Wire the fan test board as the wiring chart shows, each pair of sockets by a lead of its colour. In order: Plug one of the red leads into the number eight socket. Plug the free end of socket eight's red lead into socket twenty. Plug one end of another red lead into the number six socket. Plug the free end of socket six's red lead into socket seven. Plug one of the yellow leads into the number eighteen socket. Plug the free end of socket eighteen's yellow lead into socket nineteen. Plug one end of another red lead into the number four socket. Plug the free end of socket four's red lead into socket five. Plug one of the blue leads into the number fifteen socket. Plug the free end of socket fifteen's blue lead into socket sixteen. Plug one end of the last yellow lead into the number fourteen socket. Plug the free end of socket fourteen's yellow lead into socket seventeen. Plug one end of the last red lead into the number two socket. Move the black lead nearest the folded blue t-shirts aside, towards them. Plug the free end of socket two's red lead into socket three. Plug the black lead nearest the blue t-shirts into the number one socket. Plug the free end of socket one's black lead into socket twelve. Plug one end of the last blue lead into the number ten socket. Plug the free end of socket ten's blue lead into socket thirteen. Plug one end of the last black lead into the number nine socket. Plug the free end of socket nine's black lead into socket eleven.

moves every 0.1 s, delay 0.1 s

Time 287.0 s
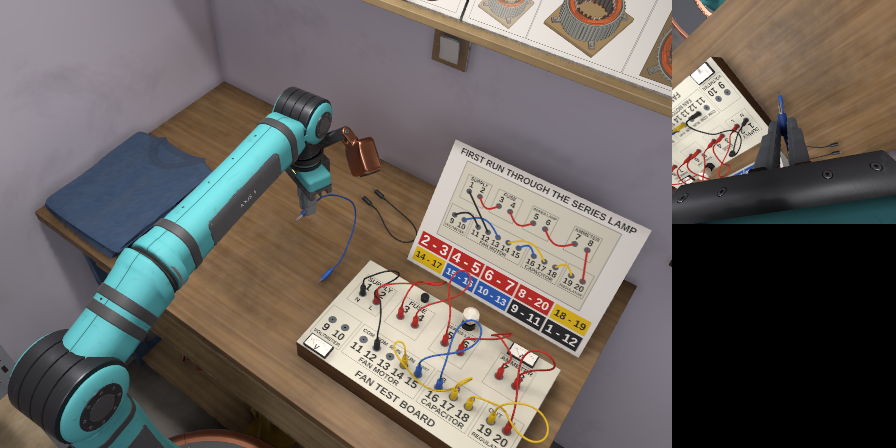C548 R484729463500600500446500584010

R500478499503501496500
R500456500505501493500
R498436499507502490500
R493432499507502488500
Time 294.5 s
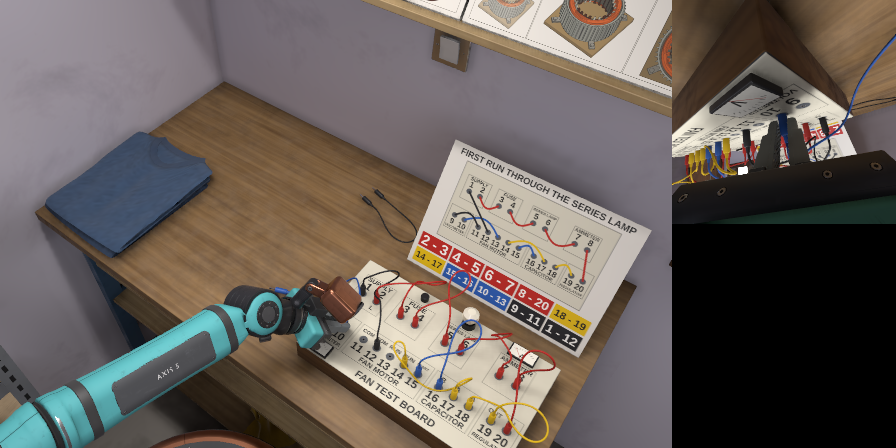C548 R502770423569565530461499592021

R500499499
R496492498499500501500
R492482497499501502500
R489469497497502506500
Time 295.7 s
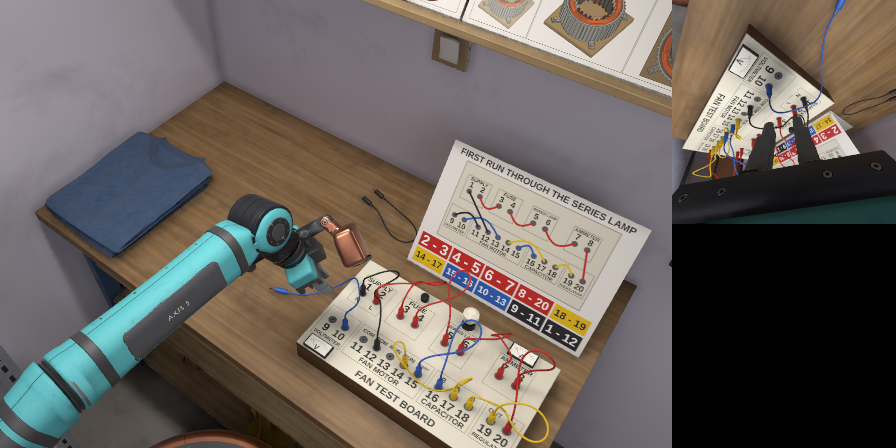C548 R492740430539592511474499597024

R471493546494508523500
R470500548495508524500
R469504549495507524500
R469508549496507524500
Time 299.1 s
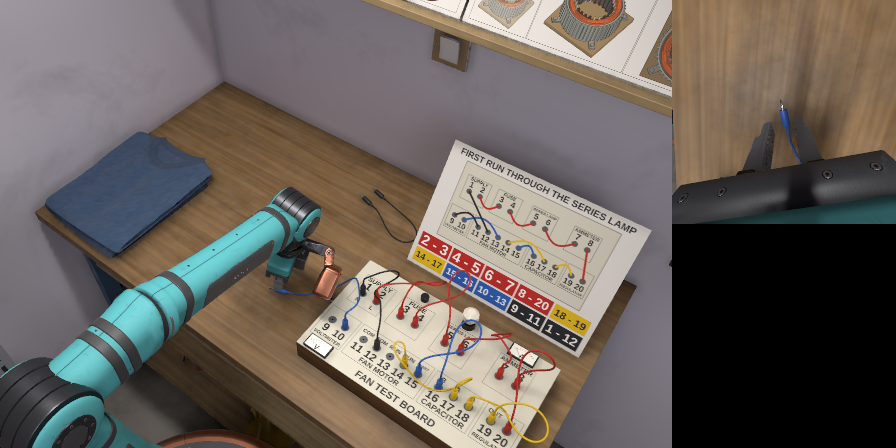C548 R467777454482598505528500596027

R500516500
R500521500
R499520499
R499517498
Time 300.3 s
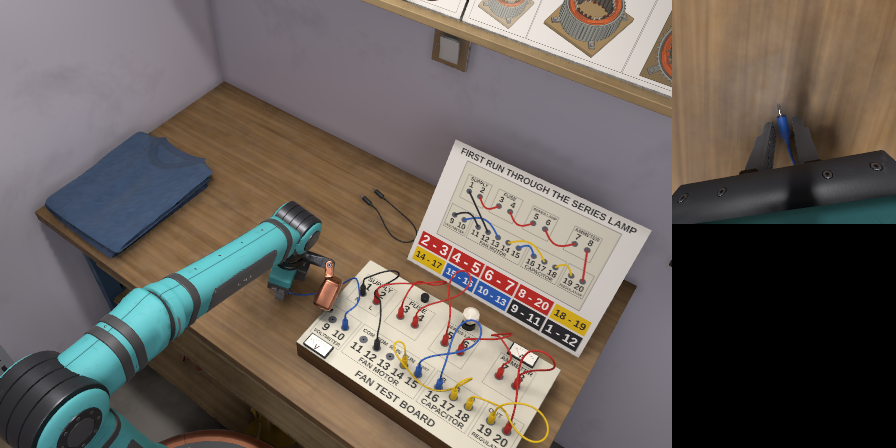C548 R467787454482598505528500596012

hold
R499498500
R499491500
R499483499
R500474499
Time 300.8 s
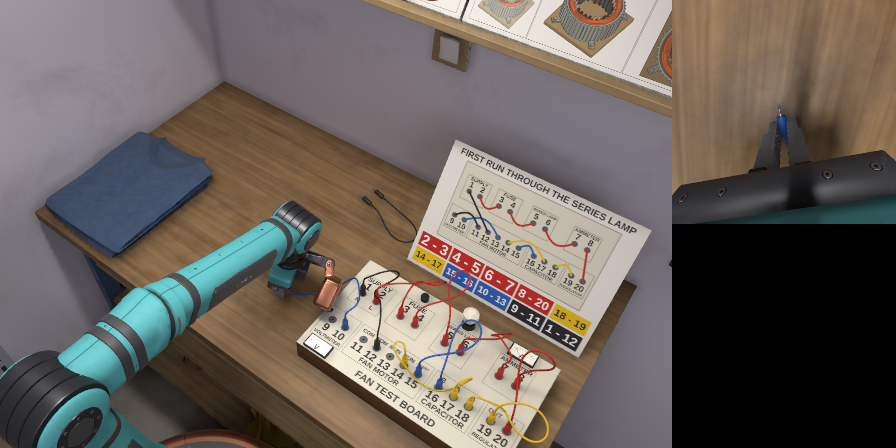C548 R467786455482598505528500596010

R500472498
R500478499
hold
hold
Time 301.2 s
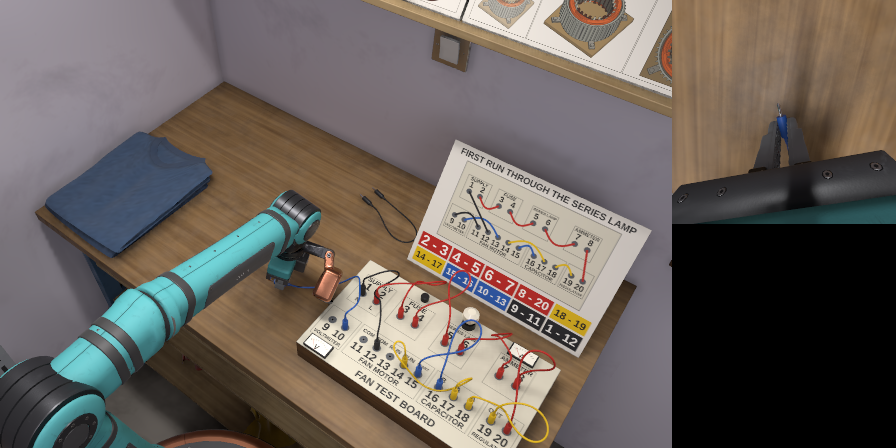C548 R467778454482598505528500596010

hold
hold
R504485495499495495500
R509471490498490489500
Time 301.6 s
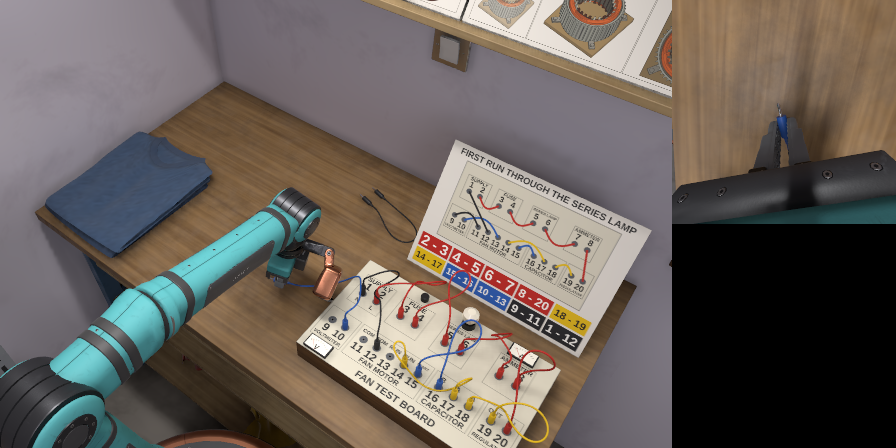C548 R468777454483598505527500596010

R514460486498485485500
R516457484498484483500
R518458482498484483500
R520460480499484482500
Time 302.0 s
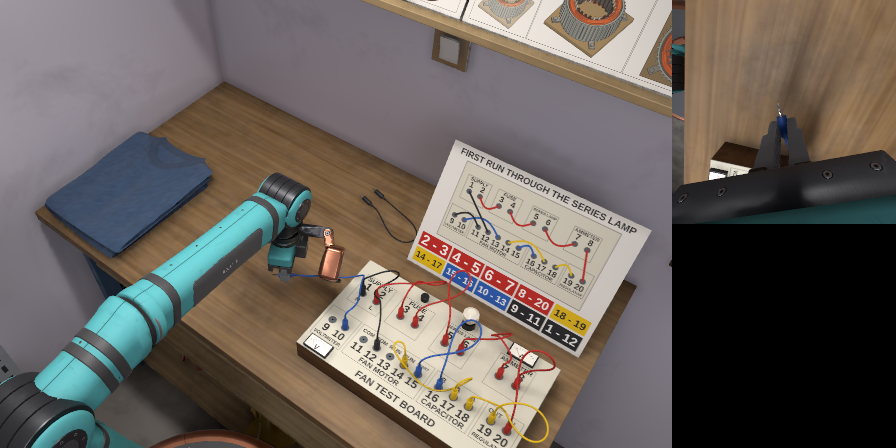C548 R472764449500600500509500600010

R524465476500484482500
R526470472501484482500
R529476469501484482500
R530481466502484482500
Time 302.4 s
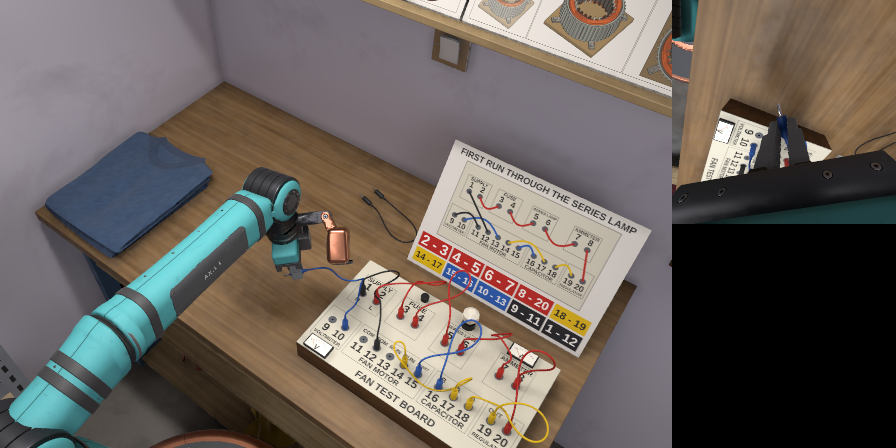C548 R481753441520598502490499600010

R532486465503484482500
R532490464504484482500
R532493464505484482500
R532495464506484483500
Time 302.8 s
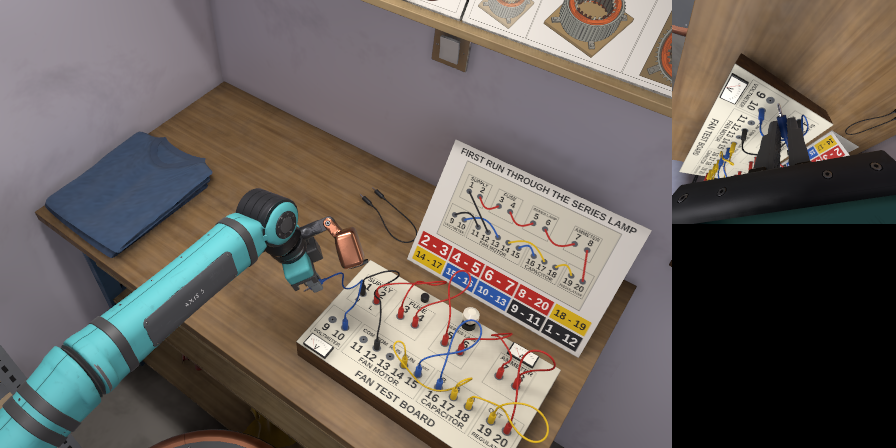C548 R491750429537592511472500596010

R532497465507484483500
R531499465507484483500
R530500467507485484500
R528500469508486485500
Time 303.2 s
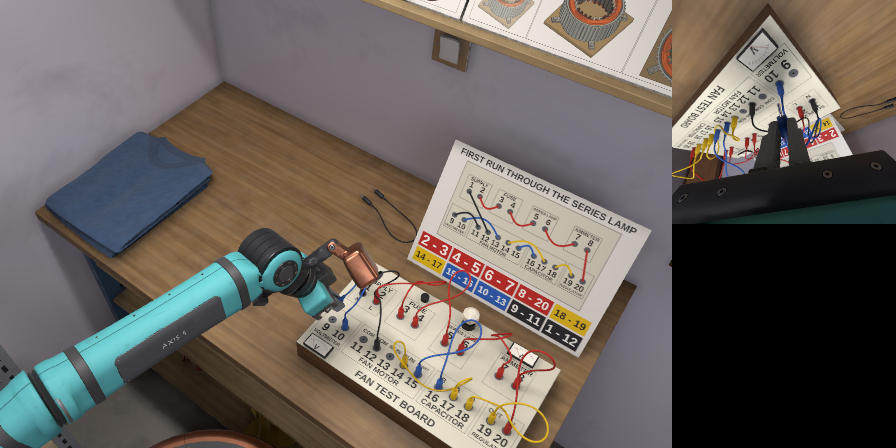C548 R501749418549583526454499589010

R527501472508487487500
R527502474508487487500
R527504475508488488500
R528506476509488488500
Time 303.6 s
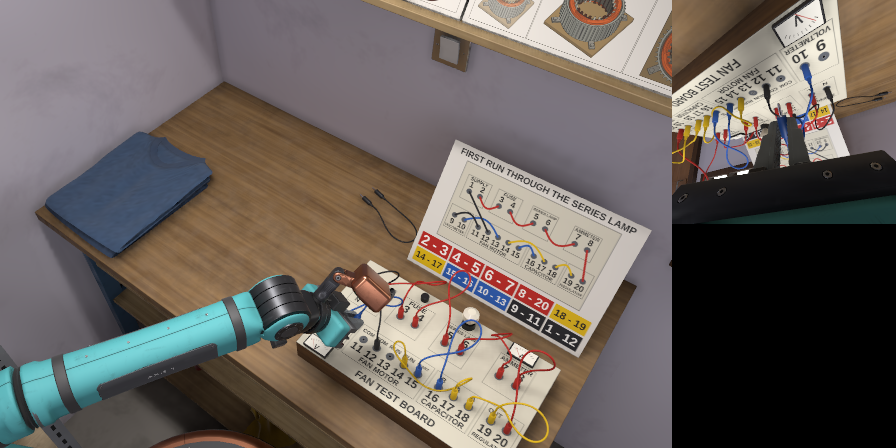C548 R510750409555572542440499580010

R529508477510488488500
R530514484510486488500
R530521492511485488500
R527526502512486489500
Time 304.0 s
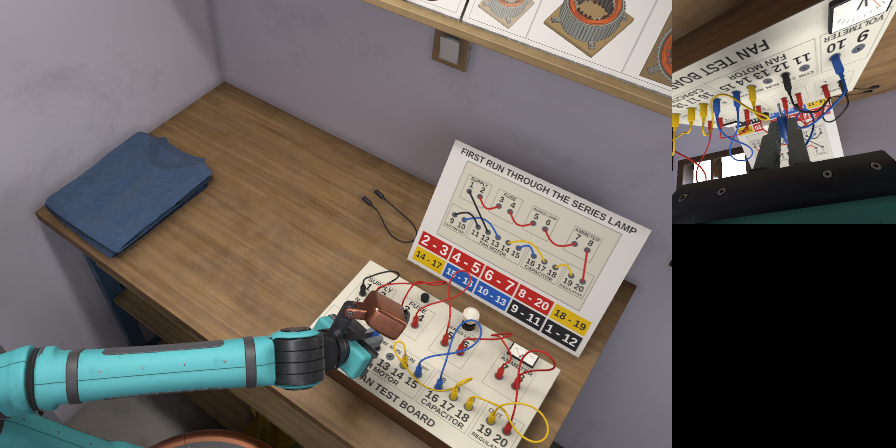C548 R517753404556561556430499571010

R522527509512487490500
R515525513509491492500
R511522512
R507515509502498498500
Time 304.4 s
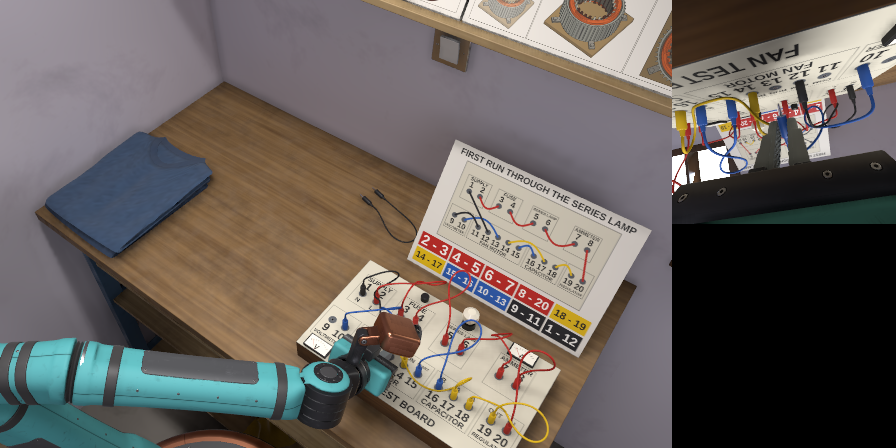C548 R525763407554547570421500561010

R504509504
hold
hold
hold
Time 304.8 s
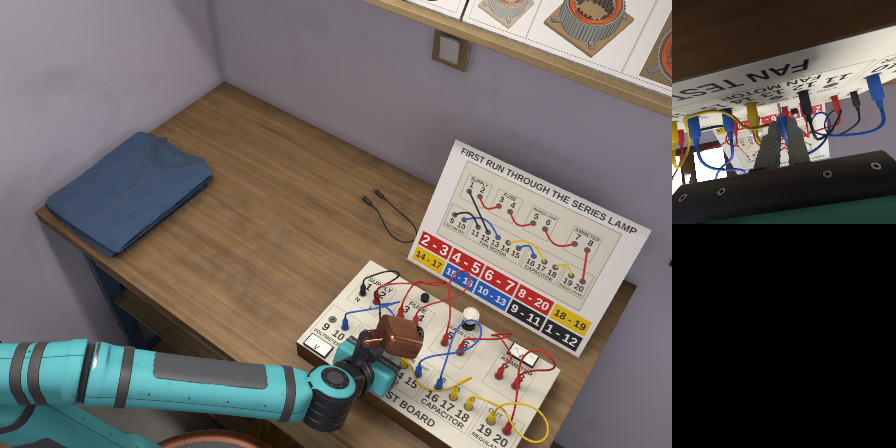C548 R526765409553547571420500560010

R500499499500500500505
R501501500
R501503500
R501505500
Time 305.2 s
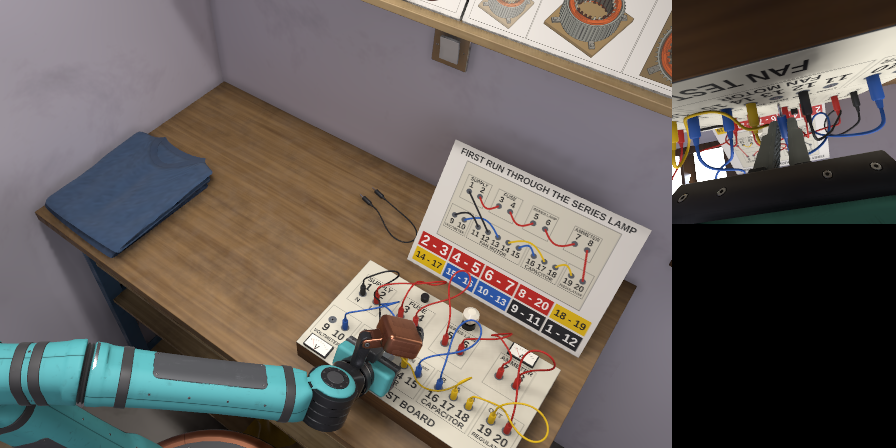C548 R526766409553547571420500560011

R501506500
R500505499
R499503497
R497502494
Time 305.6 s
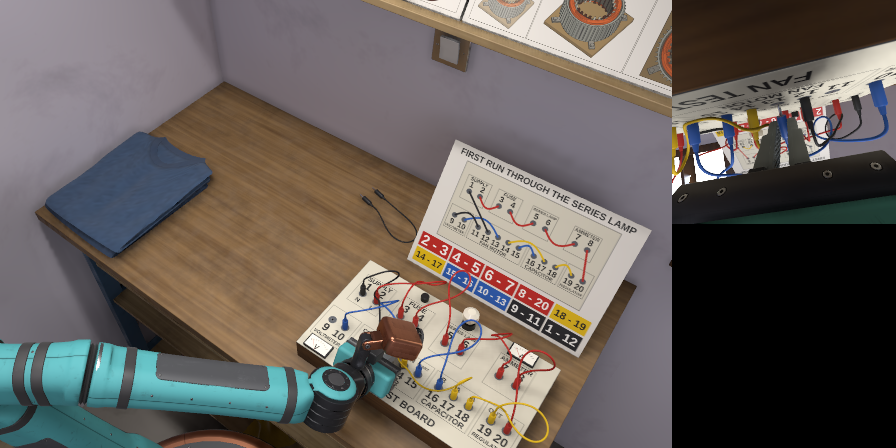C548 R526767409553547571420500560011

R496501494
R495502492
R495503492
R496506494
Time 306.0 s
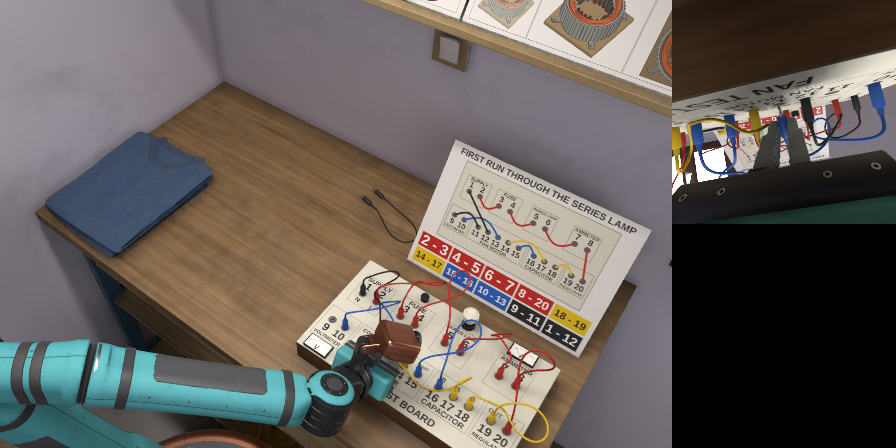C548 R525767408554545571420500560011

R497509496
R499511498
R499510499
R500508499
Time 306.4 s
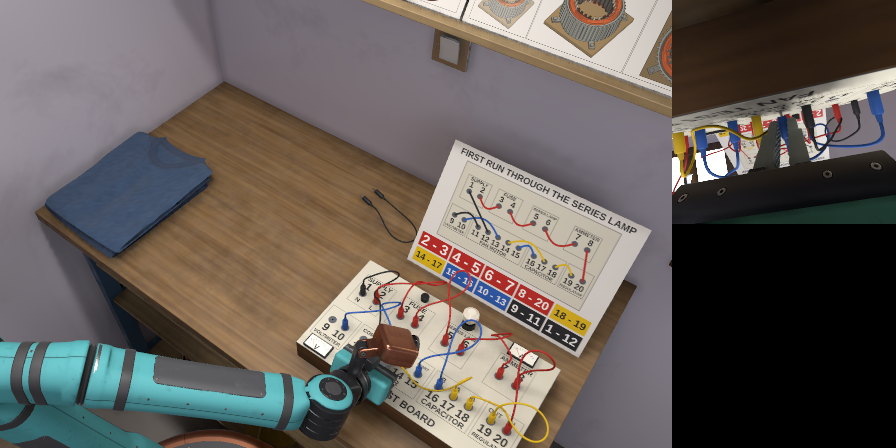C548 R525769407554545571420500560011

R501510500
R501510501
hold
hold
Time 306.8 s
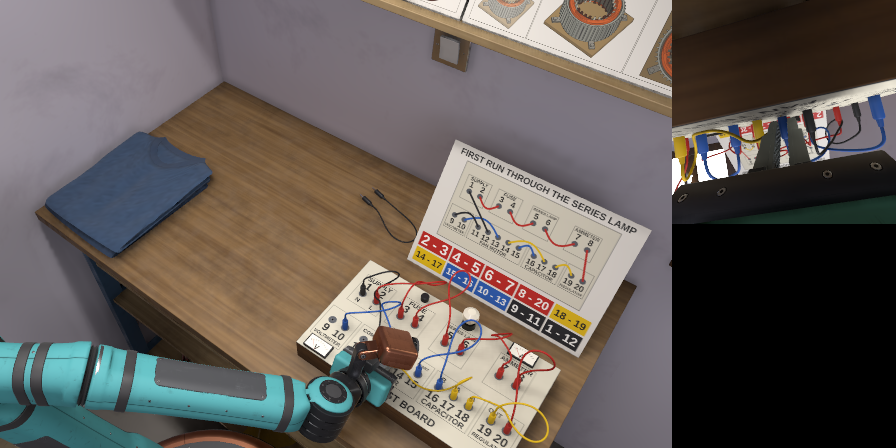C548 R525771407554545571420500561011

hold
R501500500500500500500
hold
hold
hold
R500499499
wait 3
R500499499500500500510
hold
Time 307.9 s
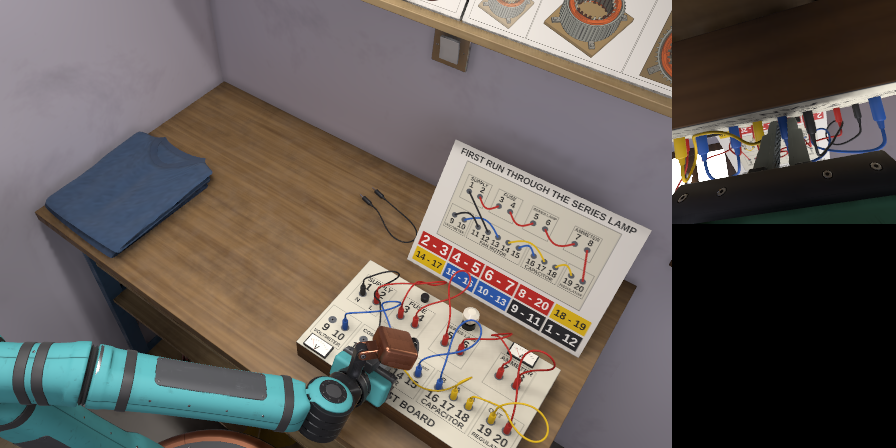C548 R525771407554545571420500561019

hold
R498493496499500501500
R494484492
R492468491499504501500
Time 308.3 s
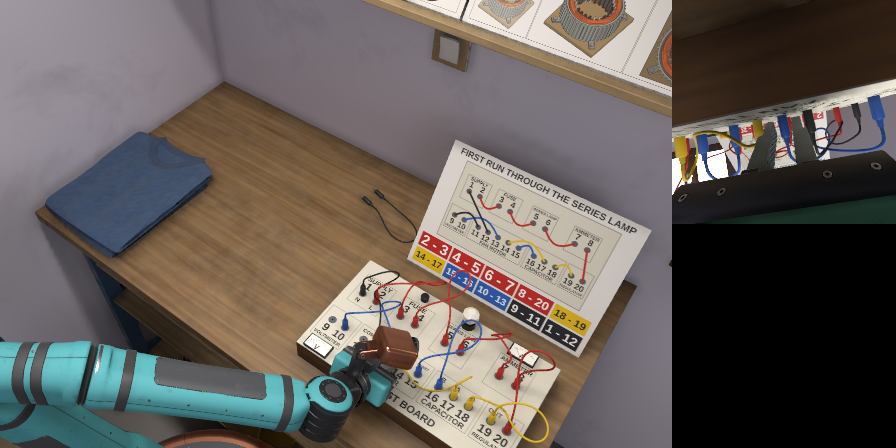C548 R524769406554546571420500560021

R492453493500510501500
R494443499500516501500
R496437504500520500500
R498444510500519500500
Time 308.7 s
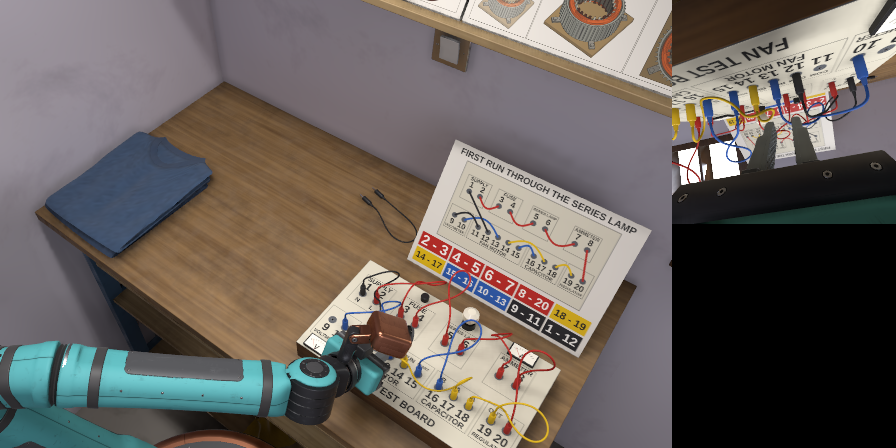C548 R522753405563548562430500571021

R500456516500517499500
R501469521501514499500
R501476523501512499500
R500480524501511499503
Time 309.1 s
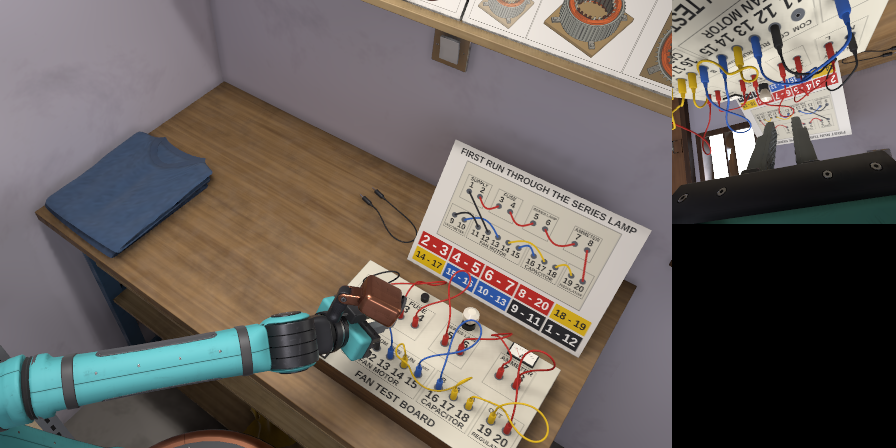C548 R522741411572548550442500582021

R500484525501510500500
R501488526501510500500
R502491526501510500500
R502492526500509500500
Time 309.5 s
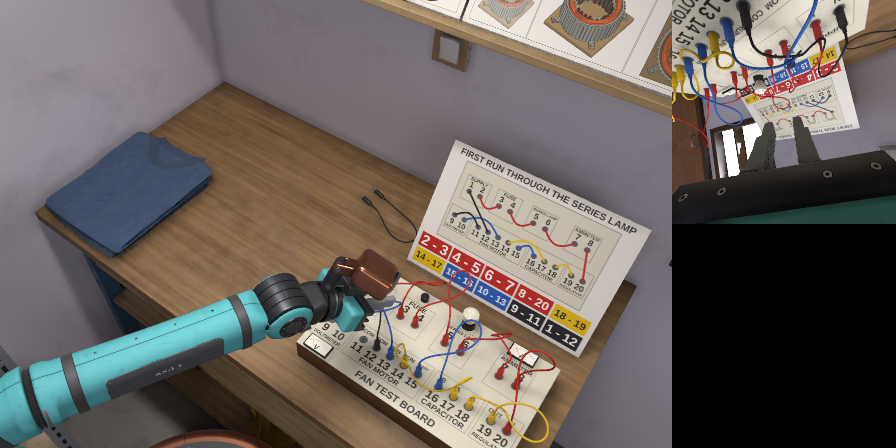C548 R522736420578548541454500589024

R501493528500510500500
R501493533500512499500
R502494537501514499500
R503495542501515499500
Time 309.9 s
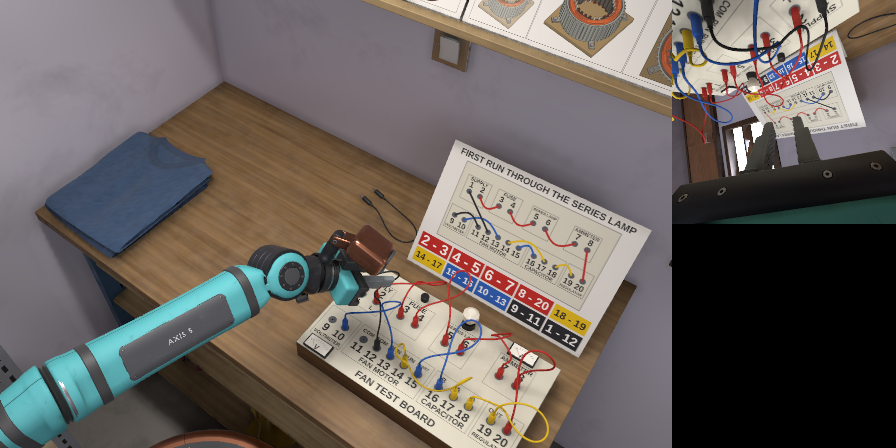C548 R522735429582548532464500593024

R503496549501518500500
R502497556500520500503
R501498562500522499500
R501500565500523499500
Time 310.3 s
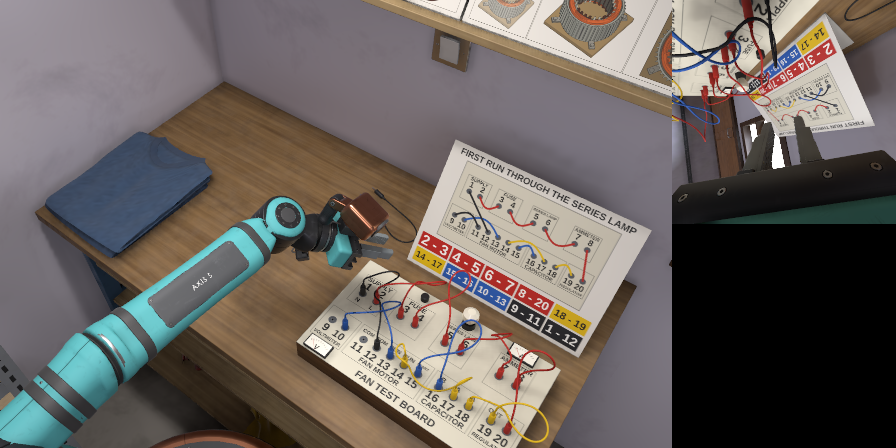C548 R523734448587547512487500599027

R500502566500524499500
R500503566500524500500
R499505565500524500500
R498507565500524500500
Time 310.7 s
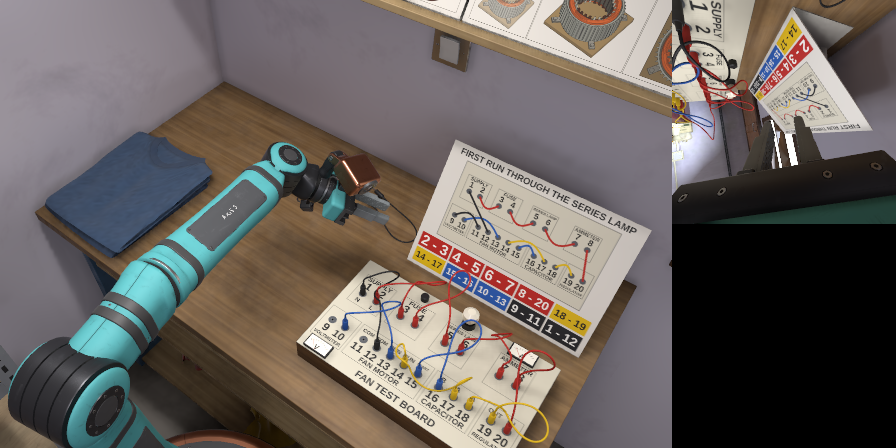C548 R524734470588547488514500599027

R497510564500524500500
R497513564500524500500
R497518562500524500500
R496523560500523501500
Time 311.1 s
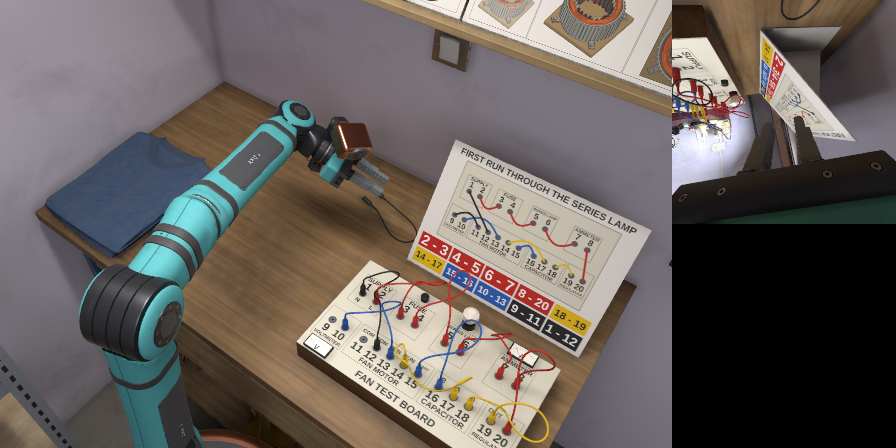C548 R523738492581547465540499592027

R496529555501522502500
R495532547503520505500
R495530534507516510500
R495525522510511514500
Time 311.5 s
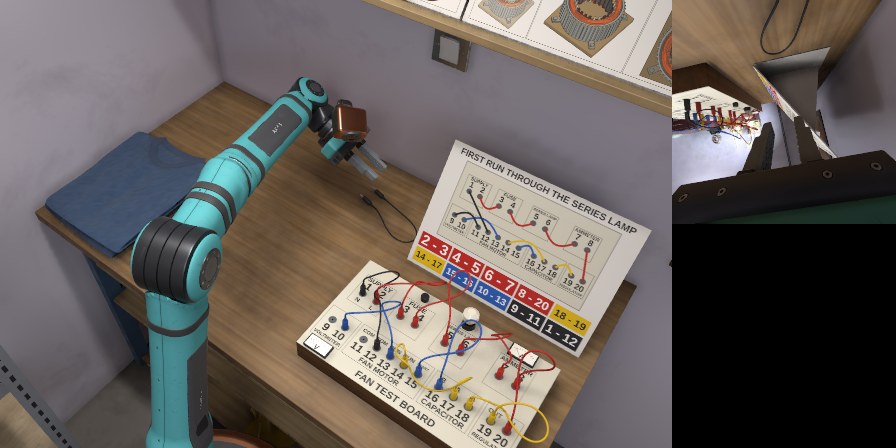C548 R522749509568552448560500580027

R495520514513508517500
R495519511515506518500
R495519511516506518500
R495519510516506518500
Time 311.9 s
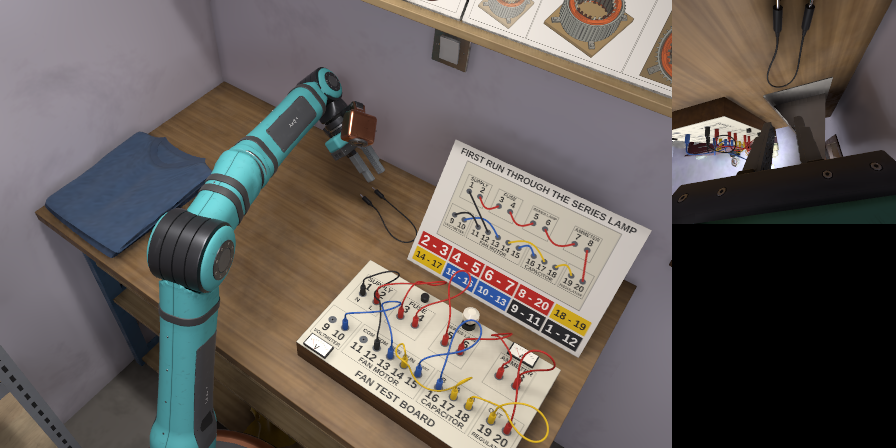C548 R521756513552571453567500574027

R495519510516506517500
R495519509516506517500
R494519509517506517500
R494518508517506517500
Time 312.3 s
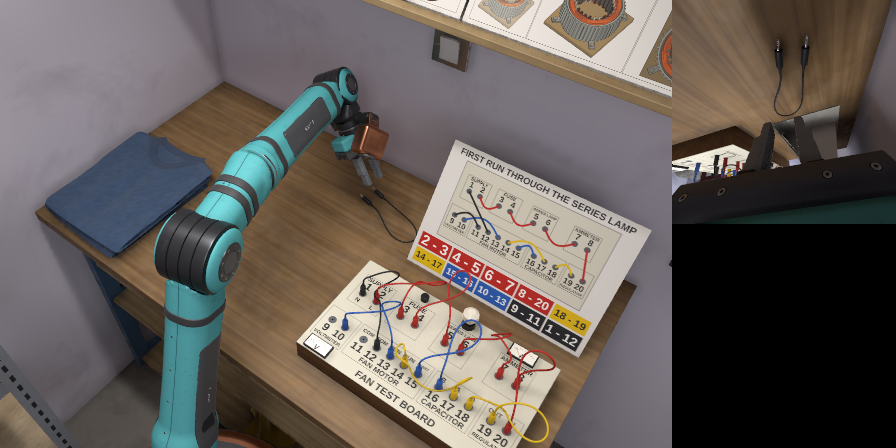C548 R520762516536586463572500570027

R495518508518506516500
R495517508518506516500
R495517508518506516500
R495518509518506515500
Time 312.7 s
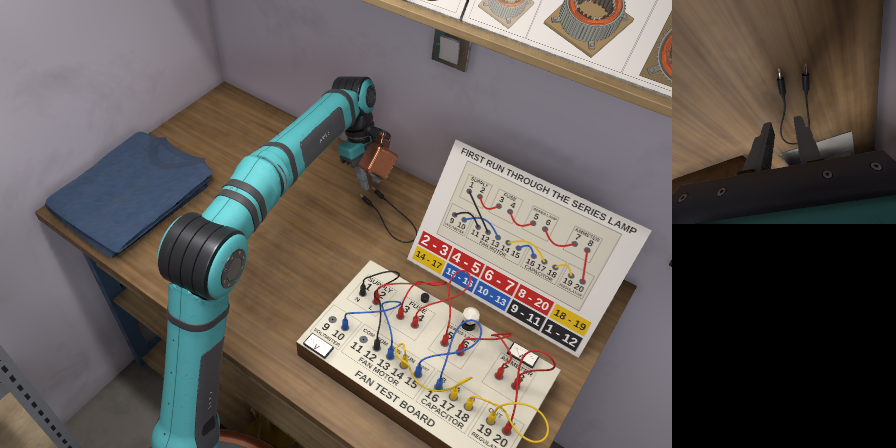C548 R518769519517596480576500565027

R495520509516505513500
R496520509513504510500
R497515505508503506500
hold
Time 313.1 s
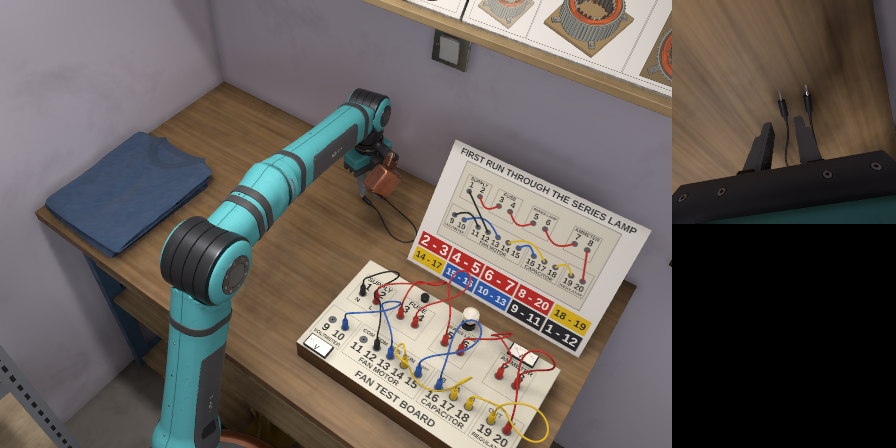C548 R517776523502600497580500560027

R499501500
hold
hold
R499508499
R498516499
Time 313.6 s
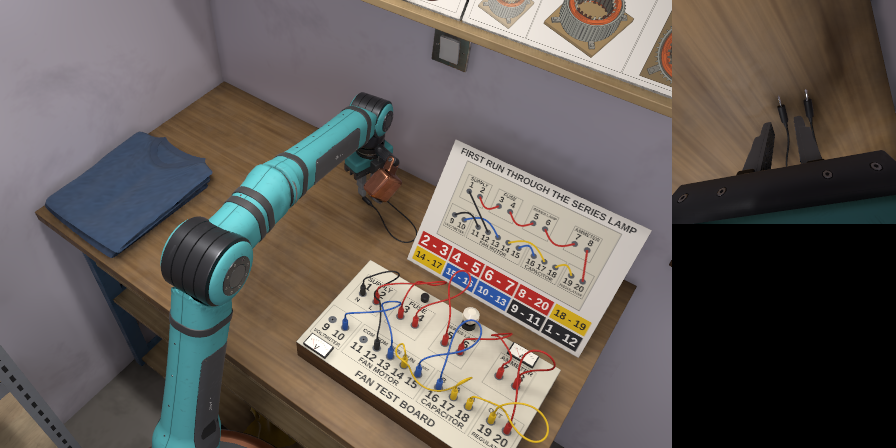C548 R517777523501600499581500559027

R498521499
R499520500
R499517499
R499514499
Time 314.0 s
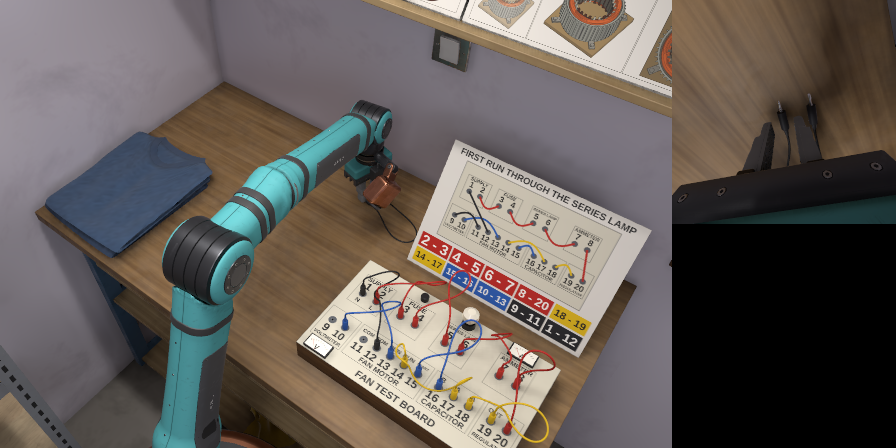C548 R517783523501600499581500559027

R499508499
hold
hold
hold
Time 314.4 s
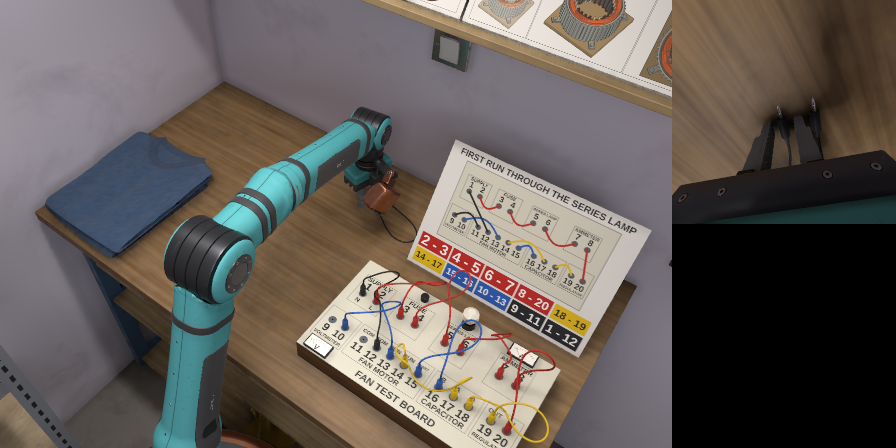C548 R517787523501600499581500559027

R499499499500501500473
hold
hold
hold
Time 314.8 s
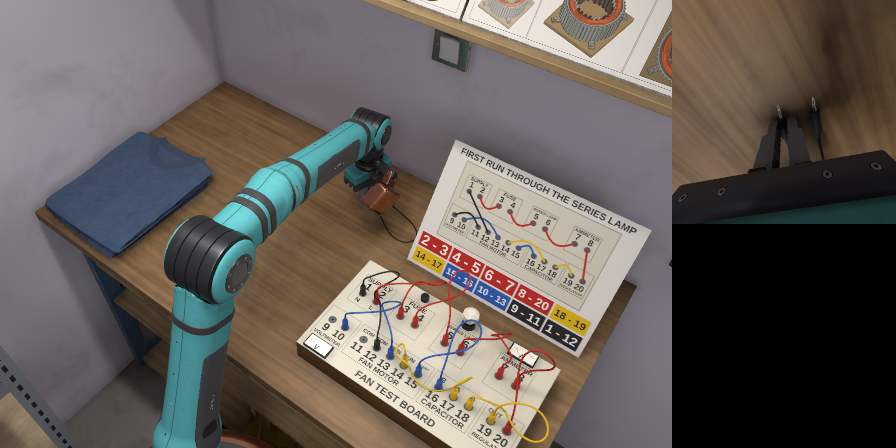C548 R517787523501600499581500558010

R499492499
R499482499
R499468500
R500456501
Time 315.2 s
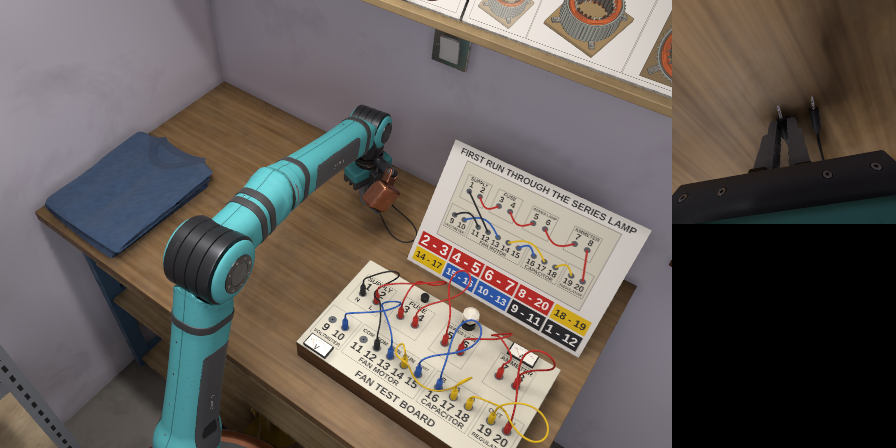C548 R517783523501600499581500558010

R500445505
R500437509501500500500
R501432514
R501430518
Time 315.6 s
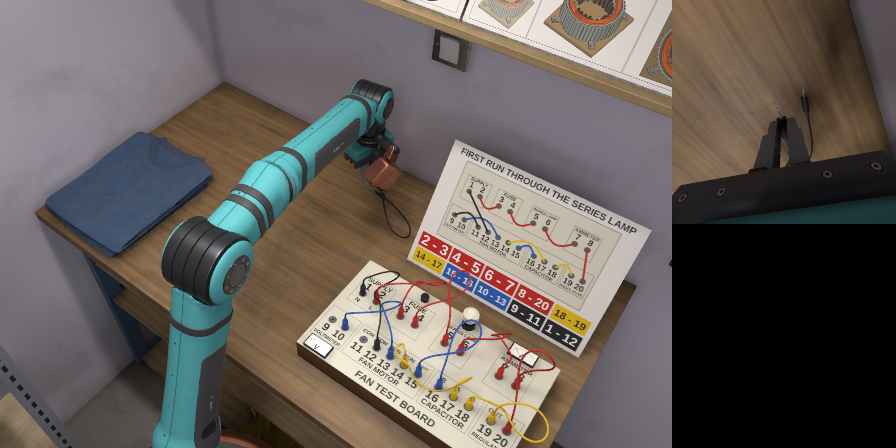C548 R517767525501600499581500558010

R501430521501499501500
R501430522
R501432522
R501437520
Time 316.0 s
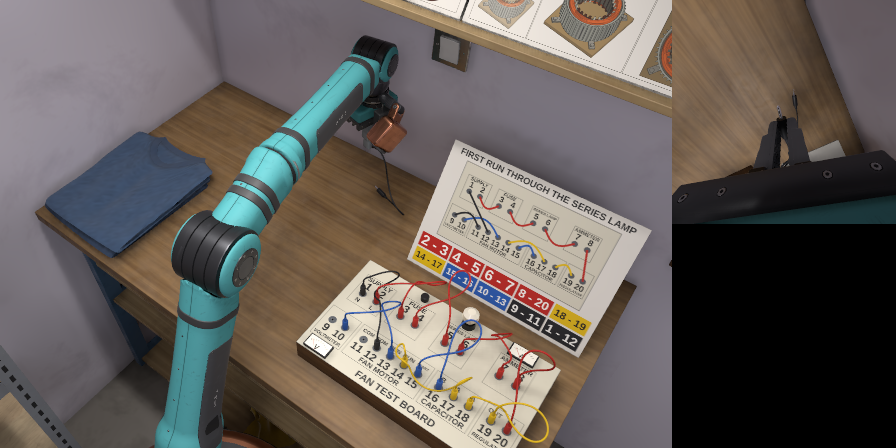C548 R518741533500600500581500559010

R500451516
R500471509
hold
hold
